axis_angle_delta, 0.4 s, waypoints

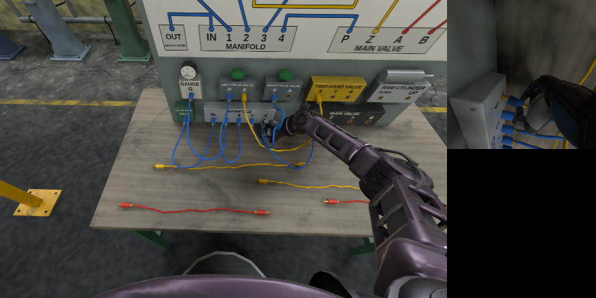R 617 -129 869, 57 79 -23, -16 -17 -97, 3, tips 14 27 90, 15 48 92, 6 38 53, -8 34 48, -18 35 43. Base. Head 2 56. Camera 122 -1 1445, 56 2 -83, 3 -100 0

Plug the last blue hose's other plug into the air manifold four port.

position: 0.3 -0.7 0.0; rotation: 0.05 -1.00 0.01 2.2; gripper: 0.0; thumb: 0.4 2.5 -1.7; index: 0.6 -2.3 -1.8; middle: 0.0 0.0 0.0; ring: 0.0 0.0 0.0; little: 0.0 0.0 0.0
base: 0.0 0.0 0.0
